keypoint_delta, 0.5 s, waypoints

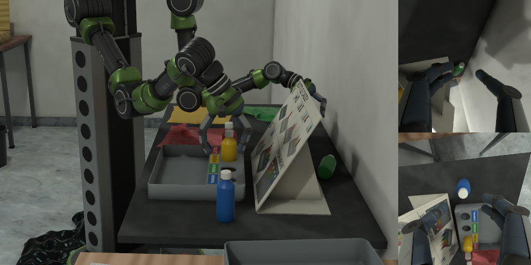R 62 456 1249, 0 100 0, -100 0 5, 61, tips 0 -40 146, 12 39 147, -12 39 147. L 399 547 1813, 22 65 -73, 95 -33 0, 41, tips 0 29 146, 12 -28 146, -12 -29 146. Base. Camera 654, 0 32 95, 100 0 0

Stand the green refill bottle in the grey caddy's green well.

R500516499506500501497500501t500500500m500500500 L513546347491500491482502500t500501500i500500500m500500500 B500500500
